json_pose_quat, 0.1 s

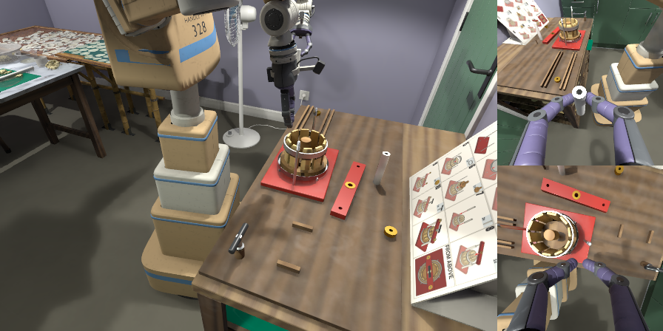R 390 -284 1037, 18 -3 -98, -7 -100 2, 7, tips 0 -12 146, 0 11 147. L 388 334 1018, -2 -81 -59, -100 2 0, 13, tips 0 15 146, 0 -15 146. Base. Camera 400 -943 1394, -14 78 -61, 99 17 0
{"right": {"position": [0.390, -0.284, 1.037], "rotation": [0.013, 0.995, -0.036, 0.089], "gripper": 0.007, "thumb": [0.000, -0.012, 0.146], "index": [0.000, 0.011, 0.147]}, "left": {"position": [0.388, 0.334, 1.018], "rotation": [0.325, 0.625, -0.634, 0.318], "gripper": 0.013, "thumb": [0.000, 0.015, 0.146], "index": [0.000, -0.015, 0.146]}, "base": [0.000, 0.000, 0.000]}

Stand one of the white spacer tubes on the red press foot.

{"right": {"position": [0.389, -0.284, 1.037], "index": [0.000, 0.012, 0.147]}, "left": {"position": [0.388, 0.334, 1.017], "gripper": 0.000, "thumb": [0.000, 0.004, 0.143], "index": [0.000, -0.001, 0.140]}, "base": [0.021, 0.006, 0.025]}
